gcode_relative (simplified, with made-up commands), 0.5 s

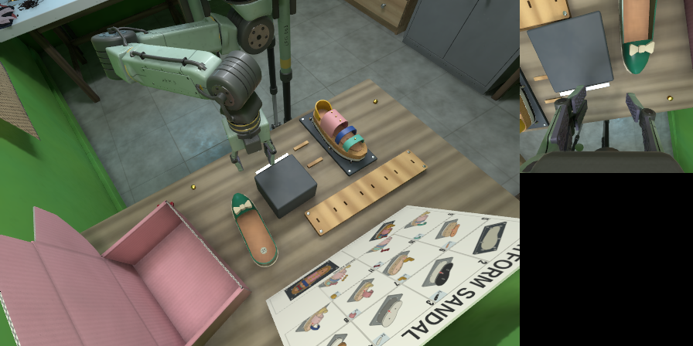R 616 -91 915, 0 0 -100, 9 -100 0, 65. Base. Camera 945 -101 1441, -48 2 -88, 24 96 -11

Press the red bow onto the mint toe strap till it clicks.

G91 G1 X3.2 Y-115.6 Z-11.4 A0.4 B-0.2 C-3.1 S65.1
